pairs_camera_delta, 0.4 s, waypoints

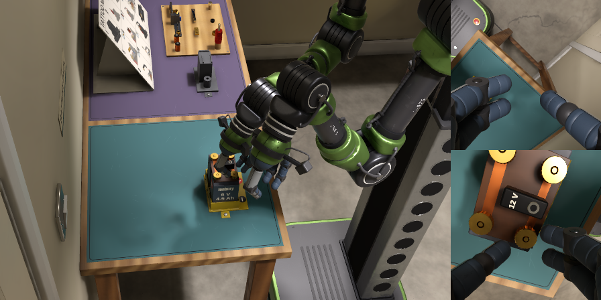R 24 50 1594, -3 64 76, 83 -41 37, 26, tips 0 -22 145, 12 21 147, -12 21 146. L 77 72 1219, -6 66 75, -67 52 -52, 25, tips 0 21 145, 12 -21 147, -12 -20 147. Base. Camera 1365, 6 -66 -75

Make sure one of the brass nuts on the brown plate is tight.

R: position x=-2 y=+11 z=+12 rotation rx=-0.3 ry=+0.1 rz=-0.4 grip=+1 thumb thumb_x=+0 thumb_y=+0 thumb_z=+0 index index_x=+0 index_y=+0 index_z=+0 middle middle_x=+0 middle_y=+0 middle_z=+0 | L: position x=+0 y=+0 z=+0 thumb thumb_x=+0 thumb_y=+0 thumb_z=+0 index index_x=+0 index_y=+1 index_z=+0 middle middle_x=+0 middle_y=+0 middle_z=+0 | base forward=+0 left=+0 turn_left=+0.0
